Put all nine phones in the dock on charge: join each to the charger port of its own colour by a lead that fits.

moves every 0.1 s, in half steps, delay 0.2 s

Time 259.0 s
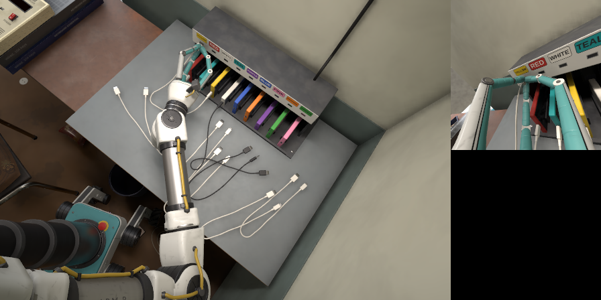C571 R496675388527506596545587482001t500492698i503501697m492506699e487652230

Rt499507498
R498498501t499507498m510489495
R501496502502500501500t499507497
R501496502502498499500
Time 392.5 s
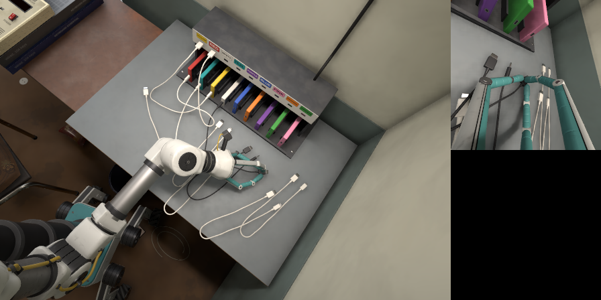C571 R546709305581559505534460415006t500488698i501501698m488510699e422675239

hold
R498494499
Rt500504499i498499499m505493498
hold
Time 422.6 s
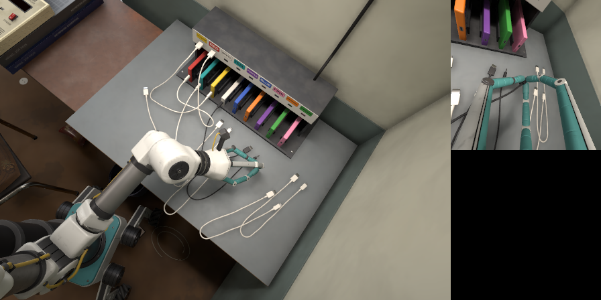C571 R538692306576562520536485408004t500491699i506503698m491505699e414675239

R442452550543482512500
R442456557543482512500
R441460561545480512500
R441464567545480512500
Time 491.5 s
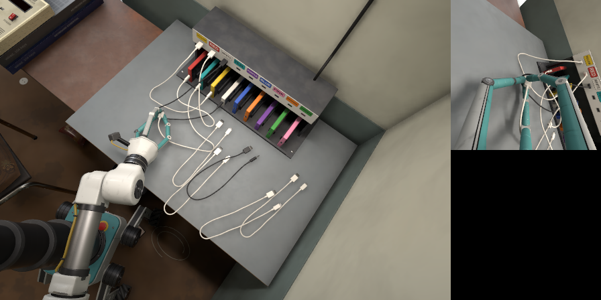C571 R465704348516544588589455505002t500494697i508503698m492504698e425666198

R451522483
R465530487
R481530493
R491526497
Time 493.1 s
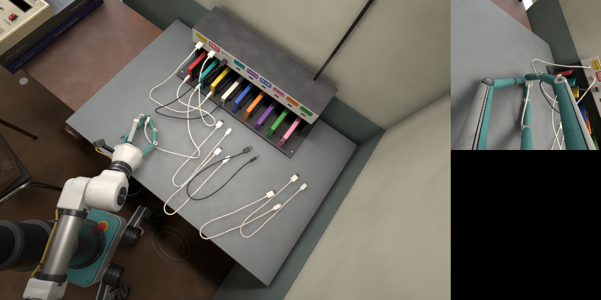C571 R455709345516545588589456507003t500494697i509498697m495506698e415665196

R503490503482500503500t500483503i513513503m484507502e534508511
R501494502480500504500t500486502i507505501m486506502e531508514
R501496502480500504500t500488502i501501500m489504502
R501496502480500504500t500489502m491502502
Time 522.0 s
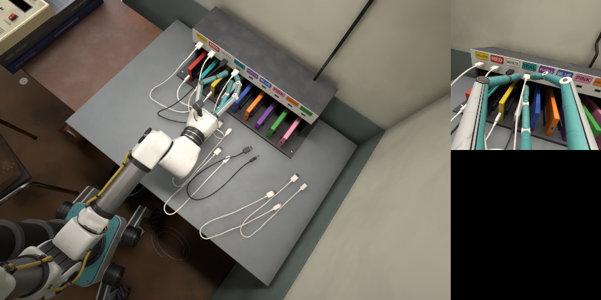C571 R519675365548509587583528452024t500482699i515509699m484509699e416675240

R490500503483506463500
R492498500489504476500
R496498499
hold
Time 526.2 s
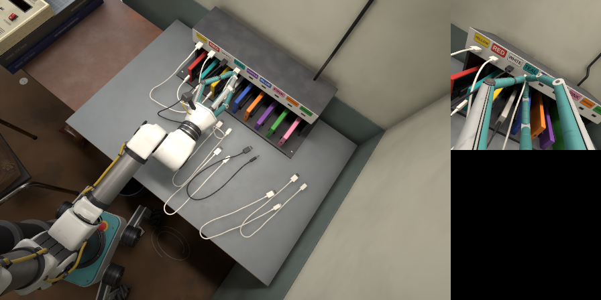C571 R520675367553507584584500446001t500493699i506501700m493503700e415675244

hold
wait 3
R506496507t500524489i469484483m532483483
R500496500t500523490i470485484m531484484
R494498495i471486485m530485485
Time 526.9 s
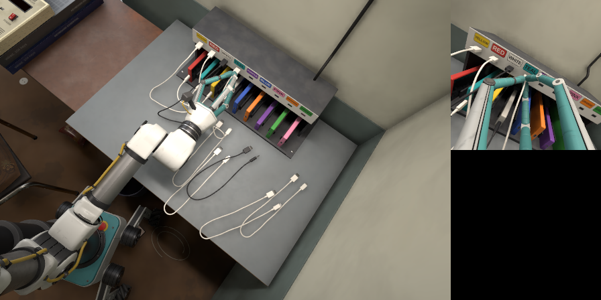C571 R520675367553507584585500447001t500493699i506501699m493502700e415675244

R491498490t500522491i472487486m529485486
R491498490t500521491m528485486
hold
Ri473489487
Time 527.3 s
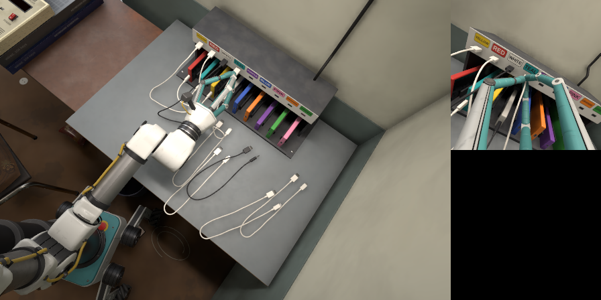C571 R520675366553507584584500446000t500494699i506499699m493503700e414674243

Rt500519492m527485486
hold
hold
hold
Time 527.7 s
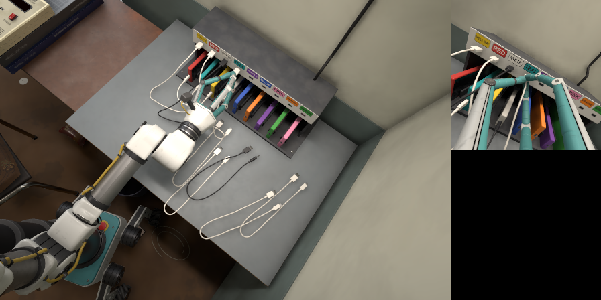C571 R520675366554507584584500446000t500496698i506498700m494503700e414674243

Rt500515494i476491489m523487489
Rt500503497i489499494m510494494
R496496493t500491501i503507499m495503499
Rt500486502i509511500m490505500
R493496492t500487502i511512501m489506500
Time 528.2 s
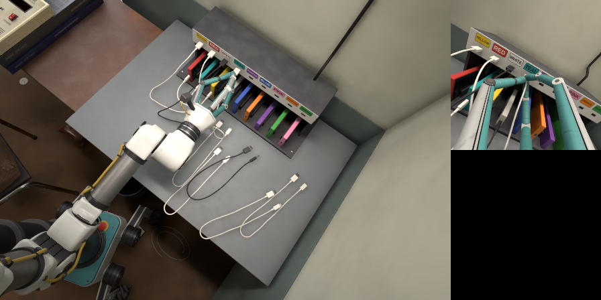C571 R520676366554507584584500446001t500494697i507499698m493504699e413674243

R493494492t500494501m493504501
R492490486t500499500i502501500m498501500
R489486476m501500500
R485480465
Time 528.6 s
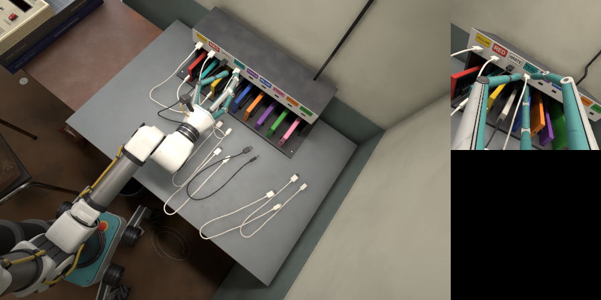C571 R519675365554507584584500446026t500481700i517510699m483510700e413674242

R483476457498500501500
R483474451487494506500
R485474448474488510500
R484476446465484515500e555504444
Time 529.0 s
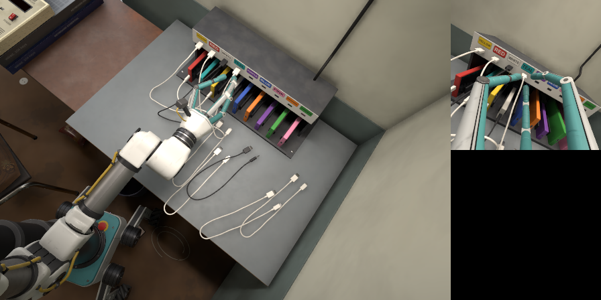C571 R517672359553509584585500447024t500481700i516510699m484509700e410674237

R484480446459482516500e572504448
R480482445455482515500
R478486446455482515500
R474490447452484514500
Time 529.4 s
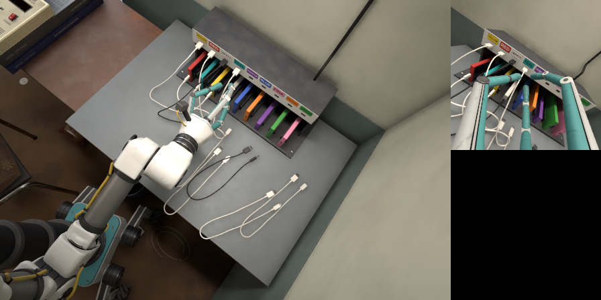C571 R514671351544531585589497455024t500481700i516510699m484509700e419675229

R472494446452486514500t500503500i498499500m502498500
R468498447451486512500t500502499m503498499
R465502446451486512500t500508498i490494497m510494497
R461510445451488510500t500502500i498498500m502499500
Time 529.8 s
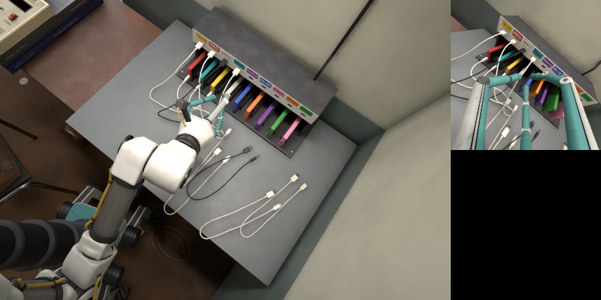C571 R509672342534554577593494464020t500484699i515509699m486508699e432674225

R456516442450490508500t500505499i494496498m506497498
R451524441448492507500t500498501i503502502m497502502
R447532439448492507500
R438544433449494505500e534492494
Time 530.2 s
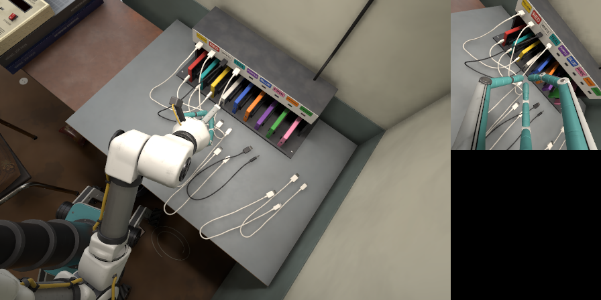C571 R502675332526575561595490471009t500488698i509505698m491505698e442673225

R433556428451494504500e518494482
R427568423454496501500e496494466
R429574421461498501500e480494452
R437572427471500500500
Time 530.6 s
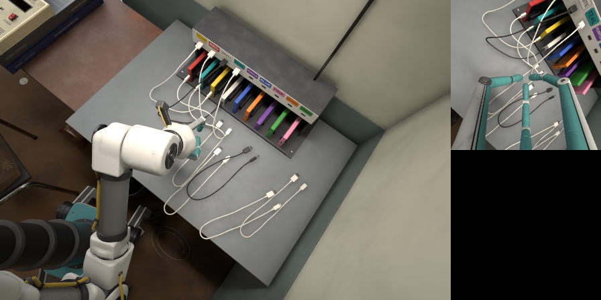C571 R492685320522589540596486478015t500486699i512507700m488507700e445672223

R446566437481500499500
R461552451489500499500
R471540465494500500500
R481526477
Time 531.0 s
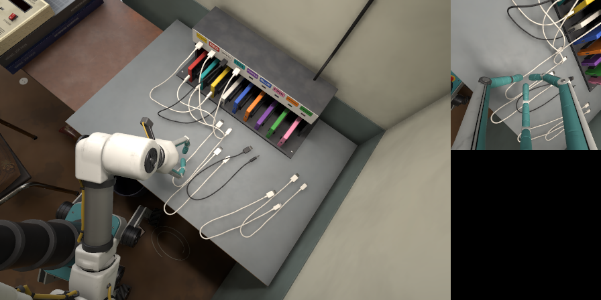C571 R483696309522593528596483480015t500486699i512507700m488507700e439671214

R487516485
R491508490
hold
hold
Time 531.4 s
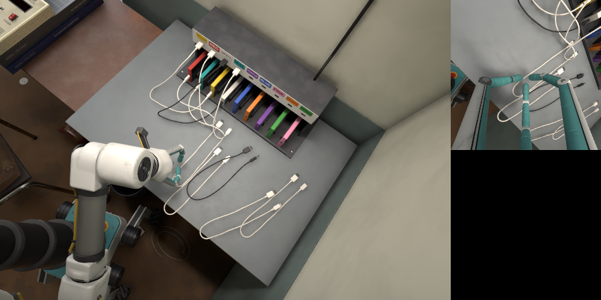C571 R481700306522594527597483480015t500486699i512507700m488507700e436670210

hold
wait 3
R501514498t500501500i499499500
R503528495498498499500
R505538494
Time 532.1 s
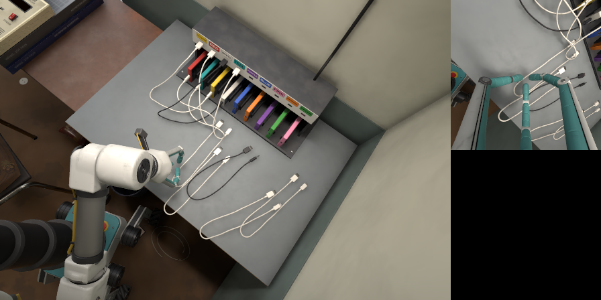C571 R481701306522594527597483480015t500486699i512507700m488507700e435670209

R503538495499496498500m501499500
R503534495500496500500t500504499i494497498m506496498
R501526496t500501500i499500500m501499500e508492477
R501518496e524488476
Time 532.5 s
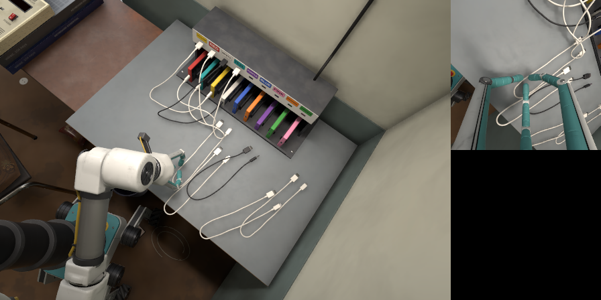C571 R482707305522594526597482482011t500488699i510506699m490506699e434669206

R499508498e545484474
Rm499501500e555480473
Rt500503500i496498500m503498500e551482477
R497504497t500503501i496497500e525490484
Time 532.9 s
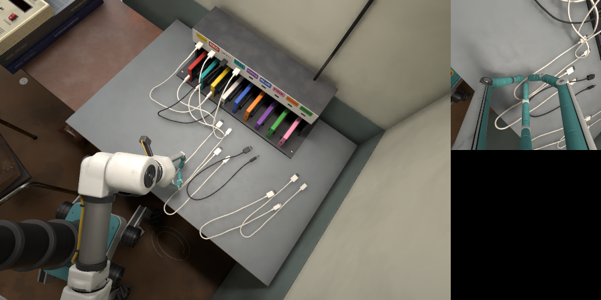C571 R482709305522594526597483482010t500489699i510506699m490505699e440667203

R495504497t500503501i496497500m503498501e500496492
Rt500503501i496497500m503498501e491500497
Rt500504500i496498500m504498500
Rt500505500i495497500m505497500
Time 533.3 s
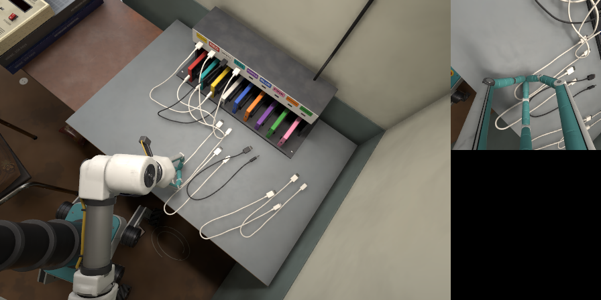C571 R481709304522594527597483482001t500493699i506503700m494504700e442666201

R495502497t500505500i494497500m505496500
R487500498500504500500t500506500i493496499
R475500499500508500500t500504499i495497498m503497499
R456500500500514500500t500507497i489493495m509493496
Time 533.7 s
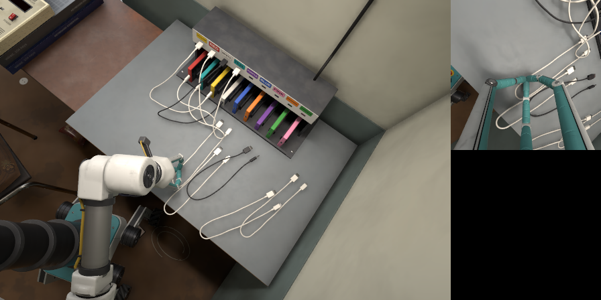C571 R481709304522594527597483482000t500495701i505503702m496504701e441666201

R438500503499518498500t500508496i488492494m510492495
R423500508499522498500t500508497
R414498513501524498500i488493495
R407498517502524499500e424514526
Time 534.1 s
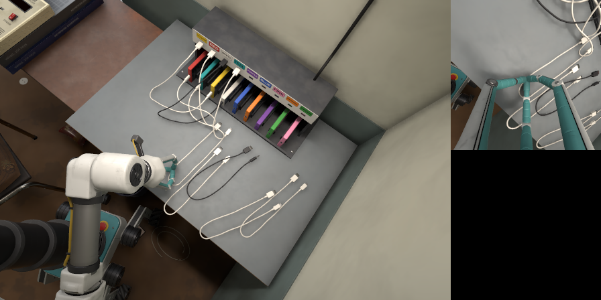C571 R475709304524594525595482475000t500496700i505503701m496504701e436667202

R404498520502524499500e425512528
R404498522502524499500e426510532
R405498524501524498500e425506535
R406498528501522498500e425504537
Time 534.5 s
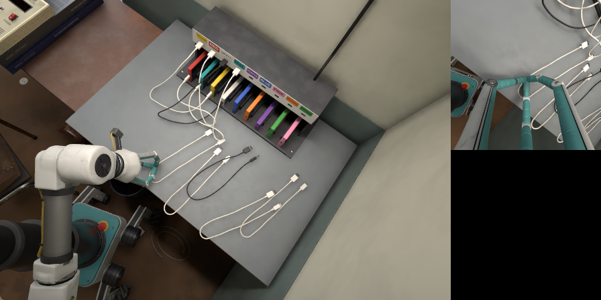C571 R461709307528593522591482463000t500496700i505503701m496504701e424670207

R408498529501520498500e440504536
R411498530502518499500e473506535
R417498529502518499500i489494495m509493496e504510534
R428498525500516500500e520510534
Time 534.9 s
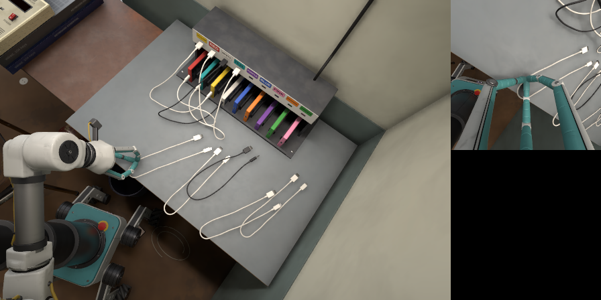C571 R447709311532593519585481452000t500496700i505503701m496504701e412671213

R442498521500512500500e524510533
R455500515500508500500t500507498i489494496e522508527
R468500512500506500500e516506520
Rt500508497i489493495e512504511
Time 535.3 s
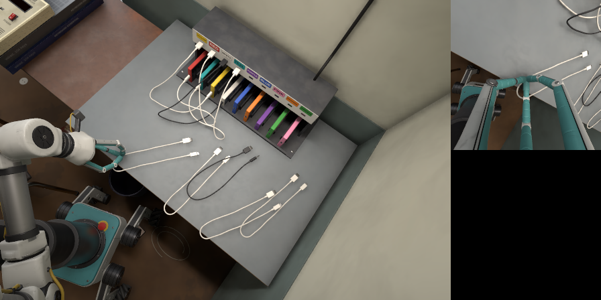C571 R435709315534593517581481444000t500496700i505503701m496504701e414673219

R490498503i489494495
Ri488493495
Rm510493496
hold
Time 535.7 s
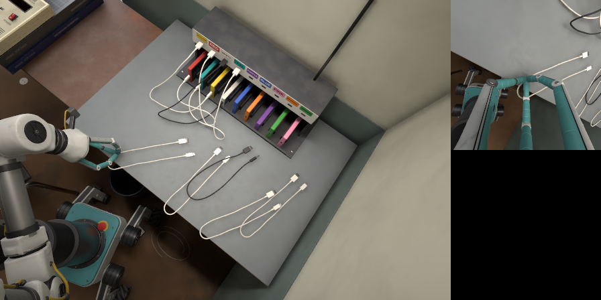C571 R433709316534593516580481443000t500496700i505503701m496504701e415673221

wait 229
Rt500507497i490494495m509494496
Rt500500498i497498497m502498497
Rt500492499i506503498m494502498
Rt500489500i509505499m490504499
hold
Rt500495500
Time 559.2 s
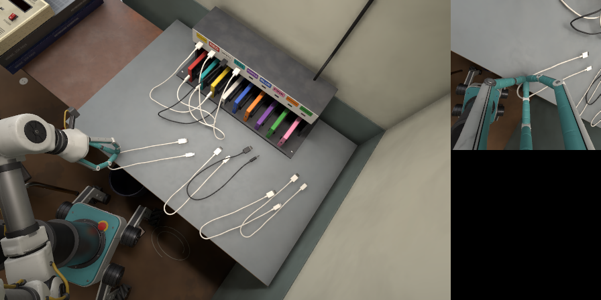C571 R433709316534593516580481443001t500493699i506503700m494504699e415673221

Rm498501500
Rt500497500m499501500
hold
R498498499
R498492499t500498501
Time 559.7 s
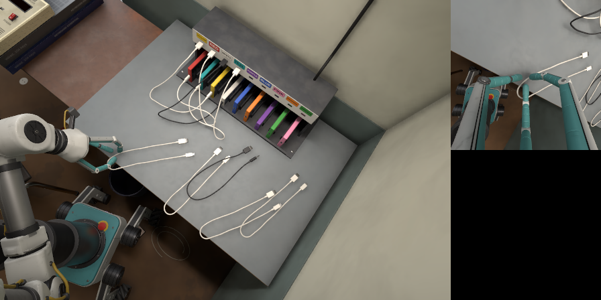C571 R433709316534593516580481443019t500484699i514508700m486508699e415673221

R498484499
R504472499503502497500
R516464497508508493500t500501500e515502500
R530460495514512490500e522500489
R544460493516516485500e517498480
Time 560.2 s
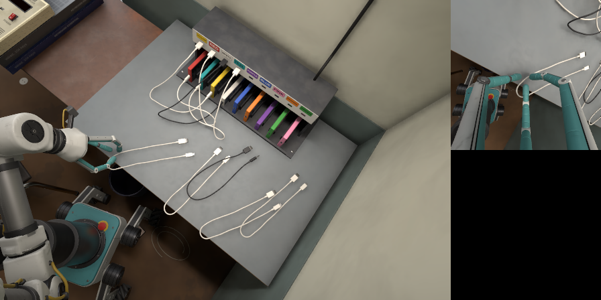C571 R434706316534592517580481443021t500482700i514508700m486508699e415673221

R554462492518516484500t500501500
R562466492520518482500e503492468
R571474492520518482500e496490464
R577480492520518482500e497490461
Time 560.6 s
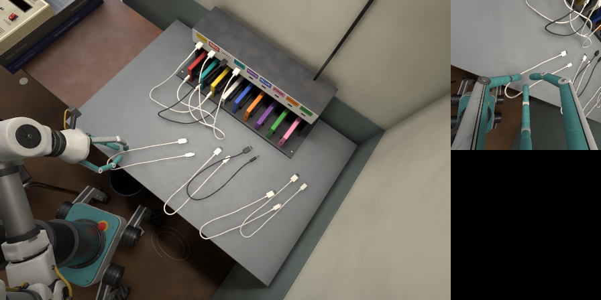C571 R443699315544587522572481433020t500484700i514508700m486508699e418673218

R581488493520518482500e512492463
R584494494520516482500e527492465
R586500495518516484500e536492466
R586504495516516485500e538490468
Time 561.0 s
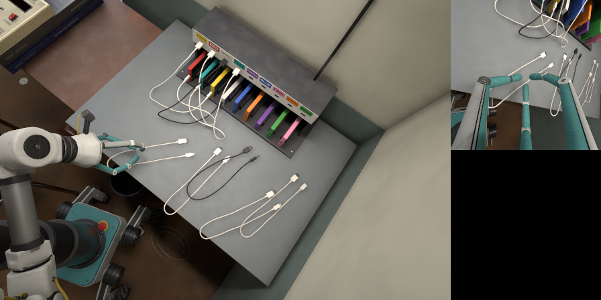C571 R455697314553581526564481426019t500484700i514508700m486508699e417672214

R584508496516514485500e540490472
R579512498515512487500e536492475
R568512497511510488500e533494478
R554510499510508491500
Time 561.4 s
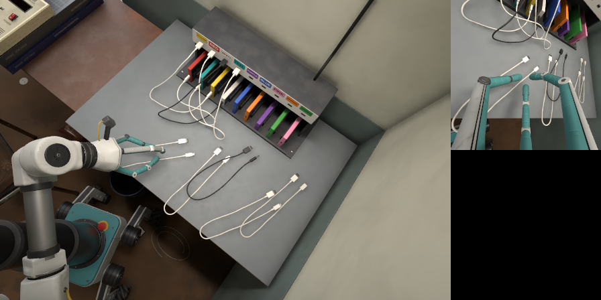C571 R471697314563573528555484418019t500484700i514508700m486508699e424670208

R537506499
hold
R508500500
hold
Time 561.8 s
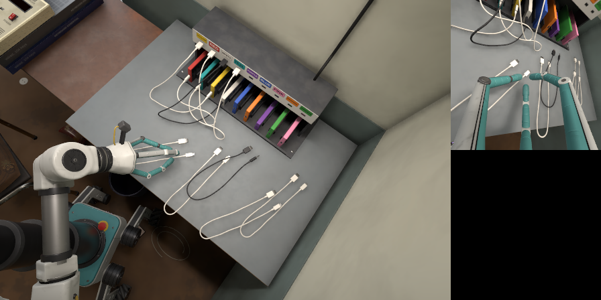C571 R478699313566569529552485416019t500484700i514508700m486508699e427670206

hold
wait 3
R509500502t500505500i495498500m504498501
R520504505
R534510509t500504500m504498500
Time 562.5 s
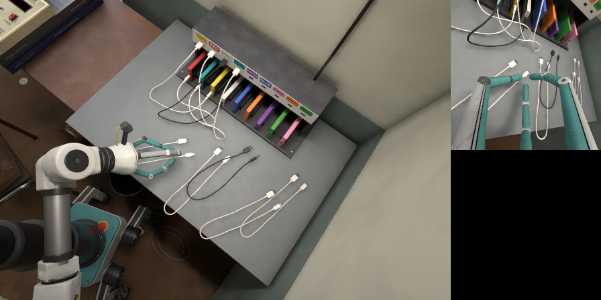C571 R479699313566569529552485416019t500484700i514508700m486508699e428669205

R541518511t500505499i494496498m506496498
R541526513502498499500t500501500i500499500m501499500e533496499
R536534510i501500500e532496495
R527534507
